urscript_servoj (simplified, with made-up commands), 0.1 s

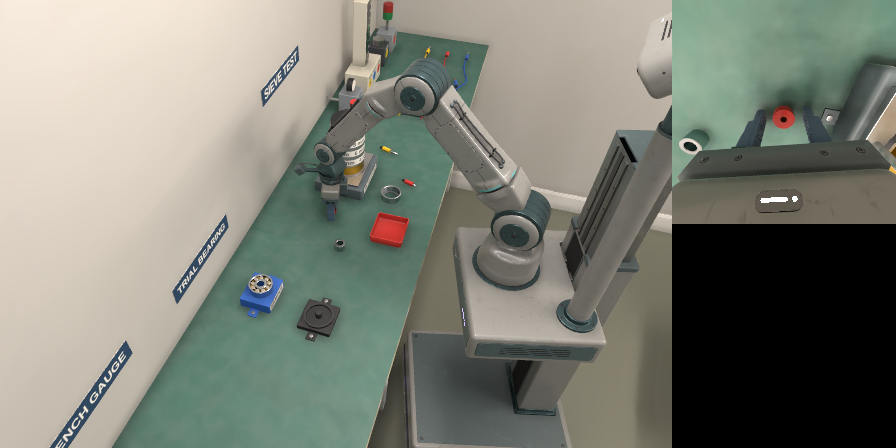R joints 25 40 -4 104 4 36 -31, 511 -234 815, 0 0 -100, 0 -100 0, 50. Torso joints 482. Base. Camera 430 909 1927, 4 -70 -71, -100 -5 -1
servoj([0.4298, 0.6964, -0.0642, 1.8211, 0.0741, 0.6262, -0.5356])
rq_move(139)
set_torso([0.482])
set_base([0.000, 0.000, 0.0000])

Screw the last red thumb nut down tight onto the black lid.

servoj([0.4302, 0.6949, -0.0641, 1.8207, 0.0740, 0.6283, -0.5358])
rq_move(231)
set_base([0.000, 0.000, 0.0004])
